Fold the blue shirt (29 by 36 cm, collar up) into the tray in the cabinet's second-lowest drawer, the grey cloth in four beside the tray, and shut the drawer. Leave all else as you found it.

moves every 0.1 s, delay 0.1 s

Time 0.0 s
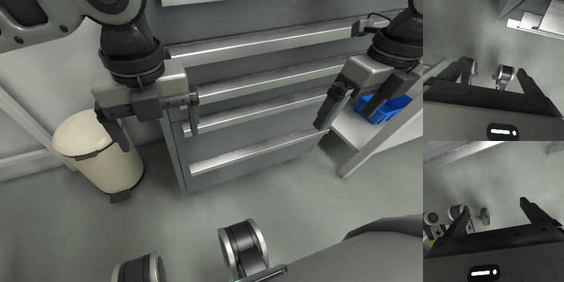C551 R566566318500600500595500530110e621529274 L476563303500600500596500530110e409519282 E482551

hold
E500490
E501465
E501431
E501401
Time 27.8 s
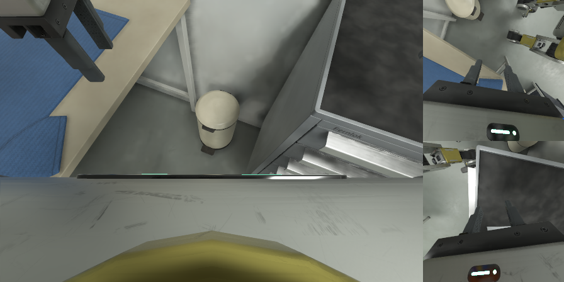C569 R574549293500600500501500600050e627512247 L459551302500600500499500400050e390515291 E500569

B505500503
B505500502
B505500502
B499500500
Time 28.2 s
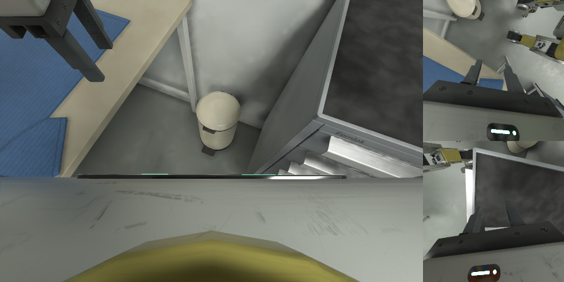C569 R574549293500600500501500600050e627512247 L459551302500600500499500400050e390515291 E500569

B493500496
B488500491
hold
hold
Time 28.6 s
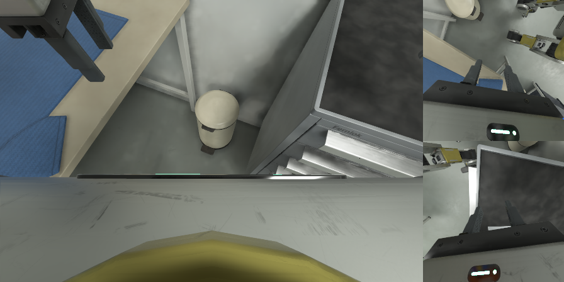C569 R574549293500600500501500600050e627512249 L459551302500600500499500400050e390515292 E500569

hold
hold
hold
hold
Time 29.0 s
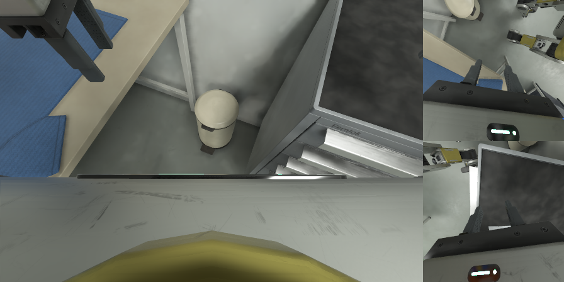C569 R574549293500600500501500600050e627512247 L459551302500600500499500400050e390515292 E500569

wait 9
B499500500
B497500498
B495500497
B495500497
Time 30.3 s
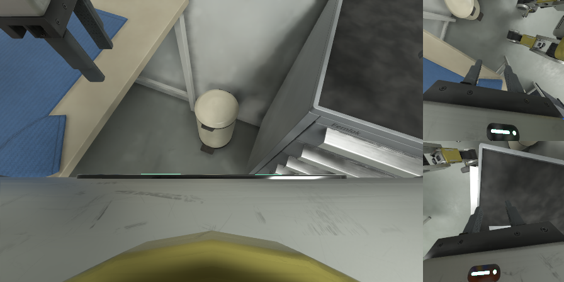C569 R574549293500600500501500600050e627512247 L459551302500600500499500400050e390515291 E500569

B500500500
E498490
E494465
E489433
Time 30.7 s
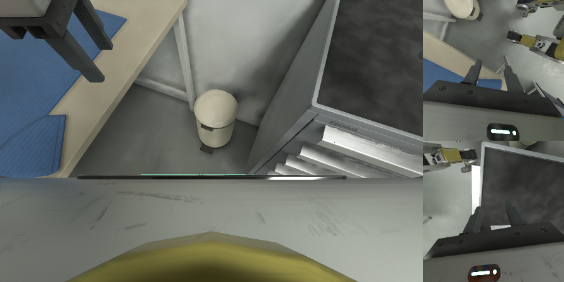C568 R574549293500600500501500600050e627512247 L459552302500600500499500400050e390515291 E500568

E485407
E484400
E486414
E491444
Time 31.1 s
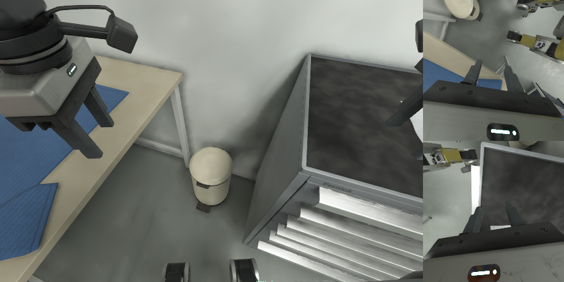C549 R571555292500600500496500600050e626518249 L455557294500600500505500400050e387521280 E497549

hold
hold
hold
hold
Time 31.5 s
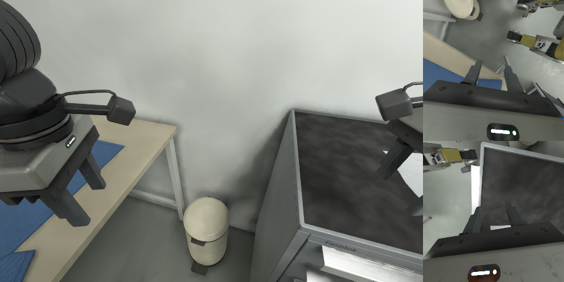C538 R569559292500600500492500600050e626522251 L453561290500600500508500400050e385525274 E495538

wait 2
B499500501
B490500510
B476499525
R499499498 B462499539
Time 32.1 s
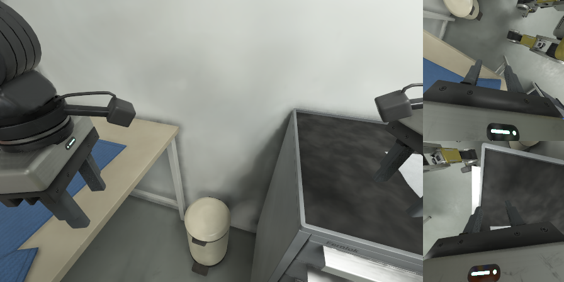C538 R569559291500600500492500600050e626522250 L453561290500600500508500400050e386525275 E495538

L499499497 B457499544
B462499538
B477499524
B493499512
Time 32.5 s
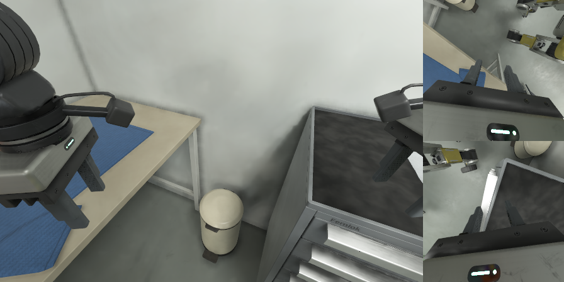C538 R569559292500600500492500600050e626522252 L453561290500600501508501400050e386525277 E495538

R501501502 L501501503 B501500517
R500501502 B503500533
L499500499 B501500548
B500500552
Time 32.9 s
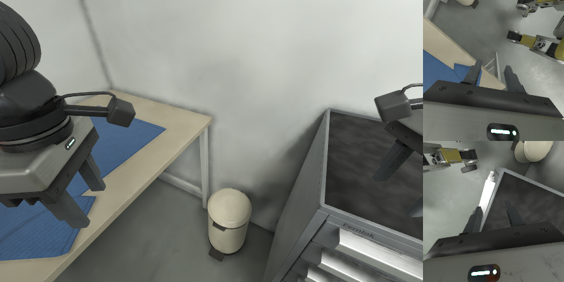C538 R569559292500600500492500600050e626522249 L453561290500600500508500400050e386525276 E495538

R500500500 B499500546
B500500531
B500500513
R501500500 B502500507
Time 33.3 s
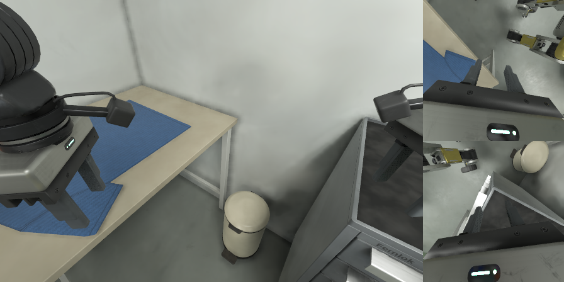C538 R569559292500600500492500600050e626522251 L453561290500600500508500400050e386525274 E495538

B506500515
R500500500 B510500528
R499500501 B513501539
B516501548
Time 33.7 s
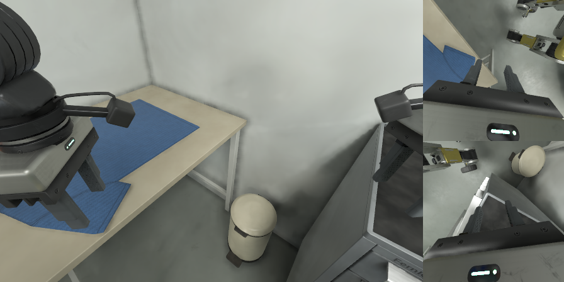C538 R569559292500600500492500600050e626522248 L453561290500600500508500400050e386525274 E495538

B519501556
R499500501 B522501564
B524502570
L499500500 B525502574
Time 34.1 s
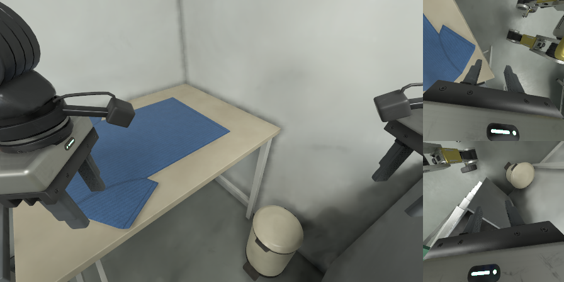C538 R568559292500600500492500600050e626522246 L453561290500600500508500400050e387525275 E495538

B526502577
R500500500 B526502579
B526502579
B526502577
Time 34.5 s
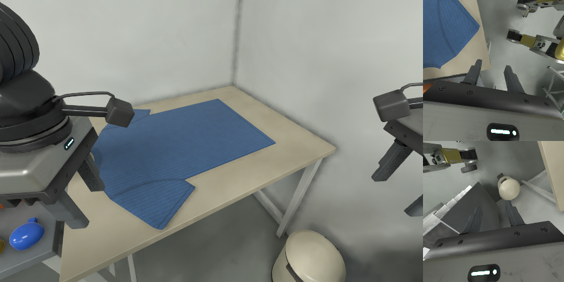C538 R568559292500600500492500600050e626521246 L453561290500600500508500400050e387525275 E495538

B525501574
B524501570
B522501564
B519501557
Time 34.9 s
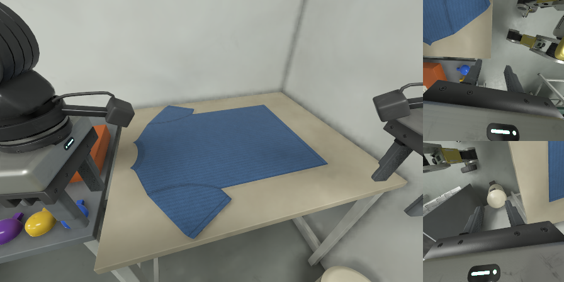C538 R568559292500600500492500600050e626521247 L453561290500600500508500400050e387525275 E495538

B516501548
B513501539
R501500499 B510501529
B506500519
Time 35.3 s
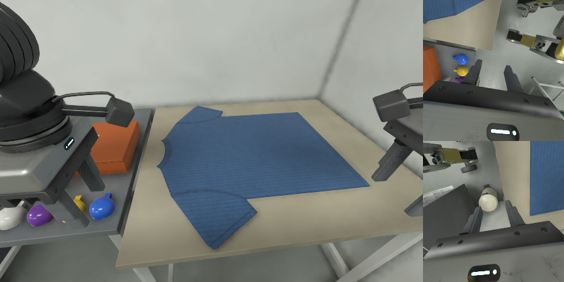C538 R568559292500600500492500600050e626521249 L453561290500600500508500400050e386525274 E495538

L501500500 B503500508
R501500499
hold
hold
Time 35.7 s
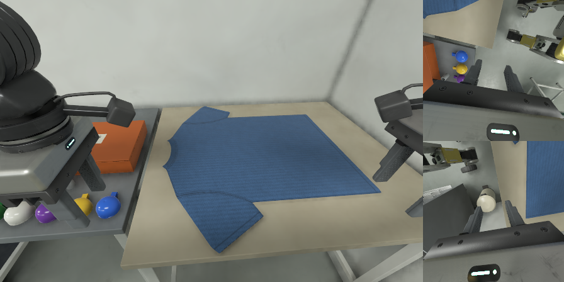C538 R569559292500600500492500600050e626522251 L453561290500600500508500400050e385525274 E495538

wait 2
E495500
E482500
E470500
E471500
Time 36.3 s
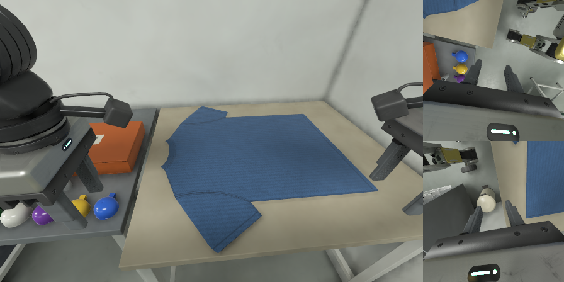C538 R567559293500600500490500600050e625522254 L452561289500600500510500401050e384525271 E494538

hold
hold
hold
hold
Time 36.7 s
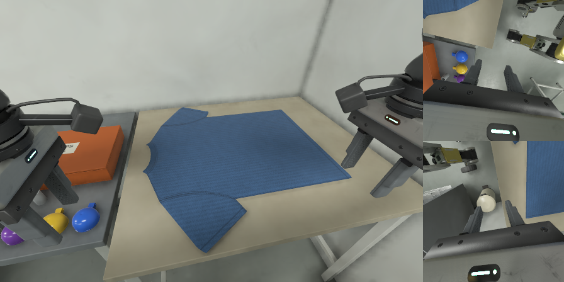C538 R561559300500600500480500598050e622522266 L446561284500600500520500402050e381525260 E488538

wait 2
R501501501 L501501500
R504503505 L504503501
R508506510 L509506503
R513510515 L514509505
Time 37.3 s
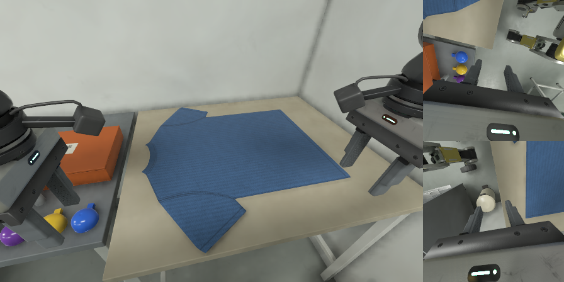C538 R562560301500600500480500598050e622522266 L447562284500600500520500402050e381525260 E488538

R517513518500500500497 L517512506500500500497
R521515523 L520515507
R523518526 L523518508
R525519528 L525518509
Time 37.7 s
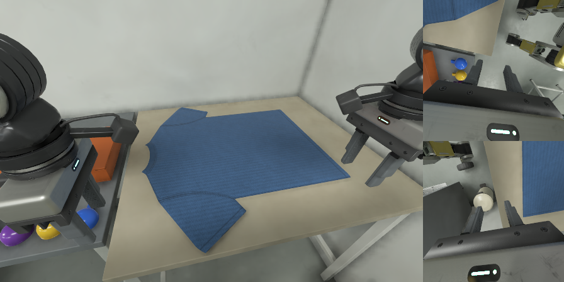C538 R570566310500600500480500598047e623526265 L455568287500600500520500402047e386527267 E488538

R525518528 L525518509
R524518528 L525518509
R524518528500500500497 L525518508500501500497
R525518528 L525518508
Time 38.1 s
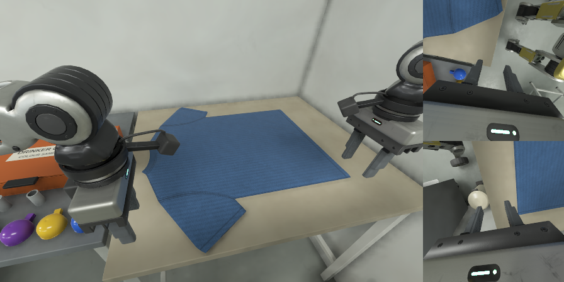C538 R580574322500600500480500598047e623528265 L466576291500600500520500402047e395530276 E488538

R525518528 L525518509
R524518528 L524518509
R524518528 L524518509
R524518528 L525518508
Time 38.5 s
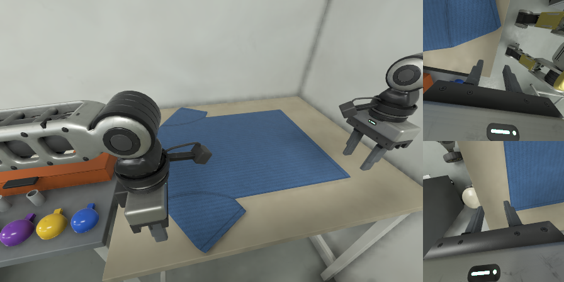C538 R591582334499600499480500598044e622526268 L477584295500600500519500402044e405534284 E488538

R524518527501501499497 L525518508500500499497e523507511
R523518528 L524518509e523505510
R523519528500500500500e484486524 L523518509e522508509
R523520527e480484527 L521520508
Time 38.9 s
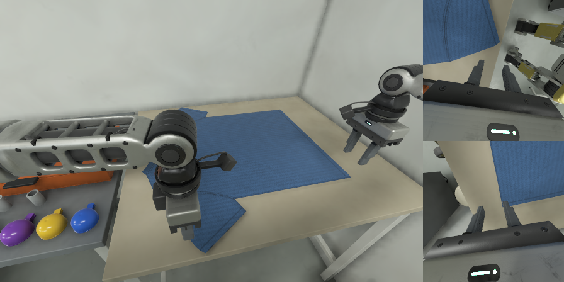C538 R602590346500600500481500598041e618522276 L488592298500600500520500402041e415537289 E488538

R523519526e479490528 L517522507
R520525521e479500528 L513526506
R515528517e482508524 L510526506
R509522511e486507517 L506520504
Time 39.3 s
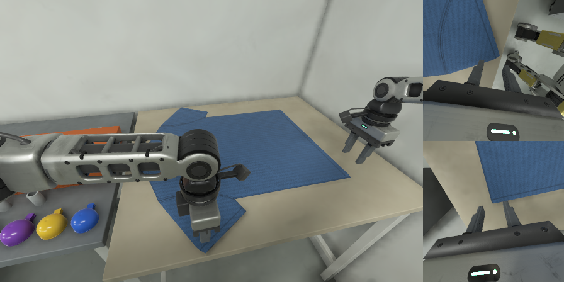C538 R611600357500600499480501598041e609518289 L495602301500600500519500402041e423543291 E488538

R504514505e490502511 L502512502
R502510503e490499510 L501507501
R501511501500500500500e485495514 L501507501
R500512500499500501500e473489520 L501508501
